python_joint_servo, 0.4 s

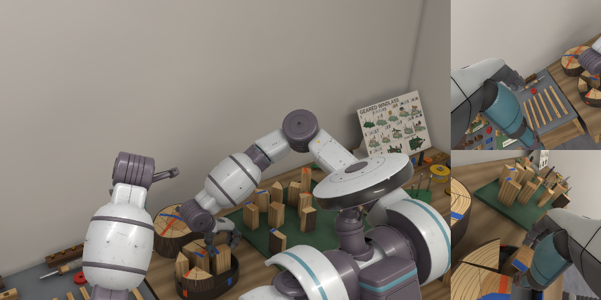R joints 136 -3 -121 96 105 -96 172, 604 109 110, 0 -2 -100, 11 -99 2, 56, tips 21 19 153, 30 96 155, 6 95 155. L joints 107 94 -31 122 100 -100 31, 433 476 515, 0 0 -100, -100 0 0, 119, tips 21 14 152, 30 -130 154, 6 -130 154. Torso joints 460. Base. Camera -606 812 1368, 73 -44 -52, -52 -85 -1
right.servo_j([2.372, -0.057, -2.110, 1.671, 1.840, -1.668, 3.006])
right.gripper.move(0.056)
right.move_thumb(0.021, 0.019, 0.153)
right.move_index(0.030, 0.096, 0.155)
right.move_middle(0.006, 0.095, 0.155)
left.servo_j([1.866, 1.637, -0.537, 2.136, 1.744, -1.753, 0.540])
left.gripper.move(0.119)
left.move_thumb(0.021, 0.014, 0.152)
left.move_index(0.030, -0.130, 0.154)
left.move_middle(0.006, -0.130, 0.154)
torso.move(0.460)
base.move(0.000, 0.000, 0.000)

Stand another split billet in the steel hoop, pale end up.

right.servo_j([2.378, -0.055, -2.105, 1.672, 1.844, -1.673, 3.004])
right.gripper.move(0.040)
right.move_thumb(0.022, 0.038, 0.150)
right.move_index(0.030, 0.083, 0.153)
right.move_middle(0.006, 0.088, 0.153)
